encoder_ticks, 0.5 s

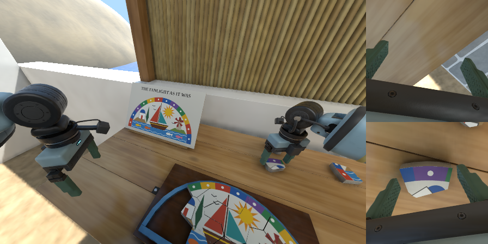R joints 122 51 -88 89 -90 91 30, 572 -333 32, 0 0 -100, 13 -99 0, 86. L joints 148 64 -104 122 104 -92 -20, 426 298 111, 0 0 -100, -97 -22 0, 110. Torso joints 322. Base. Camera 229 6 423, 83 6 -55, 7 -100 0
3436,2634,1045,3056,1019,3088,2384,86,3734,2780,863,3441,3232,1003,1819,110,322,0,0,2048

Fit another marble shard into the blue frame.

3434,2634,1045,3054,1018,3086,2378,48,3734,2780,863,3441,3232,1003,1819,110,322,0,0,2048
